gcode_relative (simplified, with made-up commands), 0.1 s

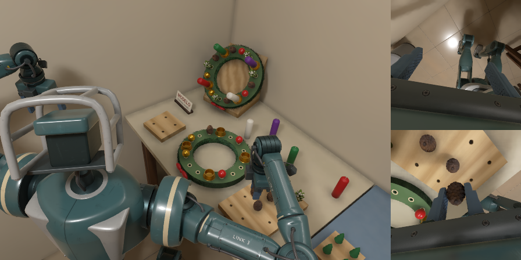R 226 -440 933, -1 -1 -100, -98 -18 1, 29. L 302 286 1083, 0 0 -100, 0 -100 0, 110. Base. Camera -351 -334 1716, 72 12 -68, 19 -98 2

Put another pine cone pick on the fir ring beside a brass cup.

T1 G91 G1 X12.0 Y20.1 Z0.4 A0.0 B0.0 C0.0 S26.6
